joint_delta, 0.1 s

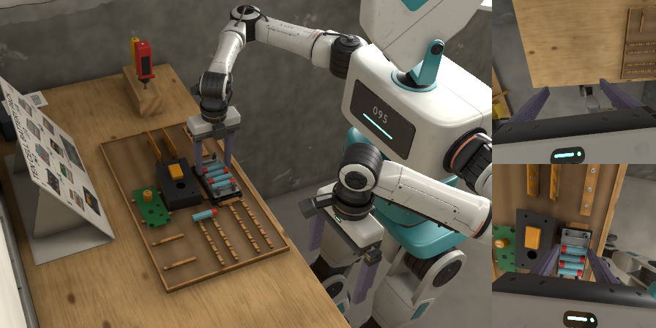R joints 85 67 -87 116 -92 89 143, 402 -304 58, 0 0 -100, -100 7 0, 72. L joints 123 49 -100 97 -67 102 -131, 441 251 261, 0 0 -100, 0 -100 0, 128. Torso joints 369. Base. Camera 975 753 1154, -40 -62 -67, -86 50 5

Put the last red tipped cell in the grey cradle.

R517492514496519524504500 B500500500
